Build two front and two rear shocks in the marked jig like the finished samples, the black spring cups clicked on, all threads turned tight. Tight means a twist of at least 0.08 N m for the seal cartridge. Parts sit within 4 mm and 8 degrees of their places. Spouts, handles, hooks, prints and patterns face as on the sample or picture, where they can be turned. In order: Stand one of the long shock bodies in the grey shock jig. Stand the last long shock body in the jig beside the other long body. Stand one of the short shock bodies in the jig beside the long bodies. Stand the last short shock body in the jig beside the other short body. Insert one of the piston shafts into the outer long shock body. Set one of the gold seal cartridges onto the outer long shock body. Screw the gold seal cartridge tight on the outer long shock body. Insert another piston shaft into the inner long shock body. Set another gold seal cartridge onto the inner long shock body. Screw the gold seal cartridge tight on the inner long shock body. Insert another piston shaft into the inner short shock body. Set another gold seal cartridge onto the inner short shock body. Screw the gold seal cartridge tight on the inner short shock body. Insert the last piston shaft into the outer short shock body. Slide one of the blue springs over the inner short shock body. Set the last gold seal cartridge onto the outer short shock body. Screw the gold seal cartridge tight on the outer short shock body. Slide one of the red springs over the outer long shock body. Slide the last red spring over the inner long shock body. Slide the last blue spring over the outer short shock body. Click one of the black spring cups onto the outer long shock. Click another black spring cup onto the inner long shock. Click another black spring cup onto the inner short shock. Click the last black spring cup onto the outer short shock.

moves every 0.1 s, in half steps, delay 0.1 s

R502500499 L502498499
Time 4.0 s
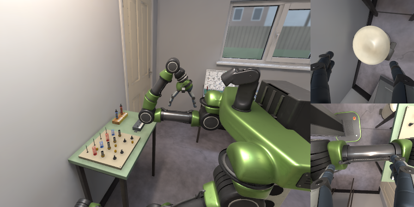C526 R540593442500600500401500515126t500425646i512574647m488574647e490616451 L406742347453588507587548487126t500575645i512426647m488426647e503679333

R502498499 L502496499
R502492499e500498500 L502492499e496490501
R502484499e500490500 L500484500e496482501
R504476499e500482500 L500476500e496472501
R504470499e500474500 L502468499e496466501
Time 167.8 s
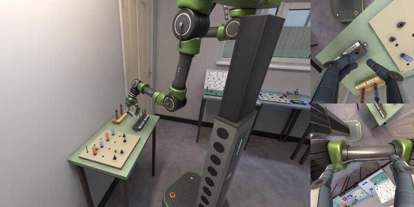C526 R599475527500600500437500578126t500425646i512574647m488574647e568497568 L459641489510599507415512448019t500519645i512483647m488483647e529585432

L458522381498484501500
L457524379498482501500
L458526381498482501500
L458530381499484502500
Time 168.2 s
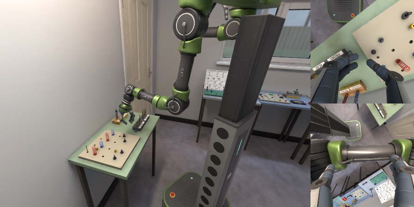C526 R599475527500600500437500578126t500425646i512574647m488574647e568497568 L451645469509599507421512440019t500519645i512483647m488483647e532585427

L458532383499484502500
L458536383498484501500
L460542387500484500500
L461548393498484501500
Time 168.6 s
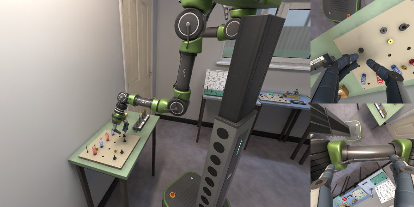C526 R599475527500600500437500578126t500425646i512574647m488574647e568497568 L444651448508599508427512432019t500519645i512483647m488483647e533586425

L467550405499486502500
L474552424499488502500
L483546449498490501500
L492536471498492501500
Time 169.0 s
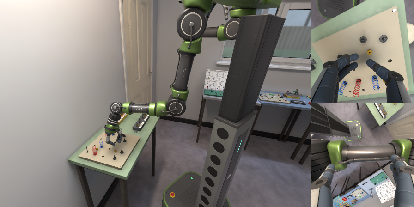C526 R599475527500600500437500578126t500425646i512574647m488574647e568497568 L438658432508599509433512427019t500519645i512483647m488483647e529585425

L498524486
L501512496
hold
hold
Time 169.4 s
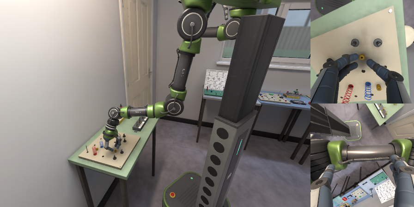C526 R598475527500600500437500578126t500425646i512574647m488574647e568497568 L436665427508599509436511424019t500519645i512483647m488483647e526585425

hold
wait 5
L502504499
L504514499
L504526499
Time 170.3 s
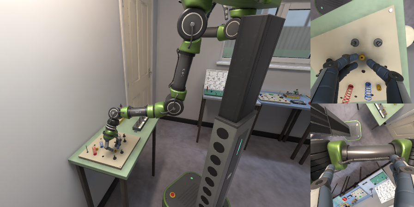C526 R599475527500600500437500578126t500425646i512574647m488574647e568497568 L436665427507599508436511424019t500519645i512483647m488483647e526585425

L502532499501500502500
L502530499t500496500i500506500m500505500
L502520499
Lt500496500i500506500m500505500
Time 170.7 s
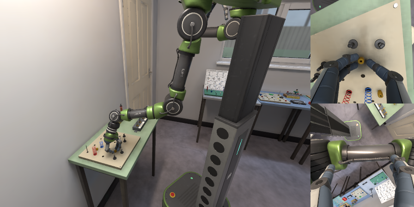C526 R598475527500600500437500578126t500425646i512574647m488574647e568497568 L436671427507599509436511424015t500517645i512485647m488485647e525585425

Lt500496500i500506500m500505500
Lt500496501i500506500m500505500
Lt500496500i500506499m500505500
L502502499t500499499i500502498m500502499
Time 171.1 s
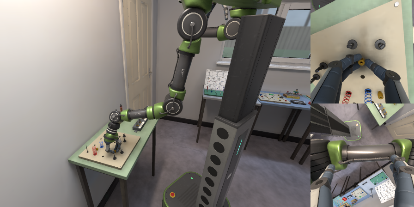C526 R599475527500600500437500578126t500425646i512574647m488574647e568497568 L436671427507599508436511424007t500514646i512490648m488489647e525585425

Lt500496498i500504498m500503498
Lt500493496i500506497m500506497
L502494499t500492497i500507497
L502480499
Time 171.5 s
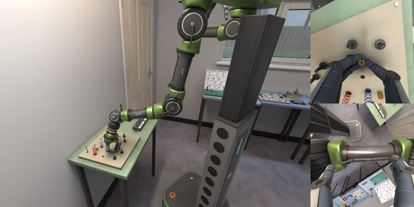C526 R599475527500600500437500578126t500425646i512574647m488574647e568497568 L436671427507599508436511424005t500513645i512491647m488490646e525585425

L507458510i500507497
L516436533
L525424559500498500500
L534426584
